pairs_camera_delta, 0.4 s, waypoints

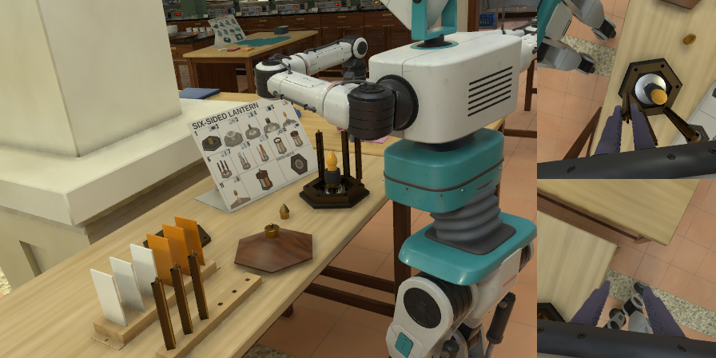R 513 -173 1653, 11 92 38, 94 2 -34, 62. L 259 -121 1511, 11 92 38, -98 4 19, 16. Base. Camera 1502, -11 -92 -38

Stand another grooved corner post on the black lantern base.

L: position x=+1 y=+8 z=+3 grip=-16 | base forward=+0 left=+0 turn_left=+0.0
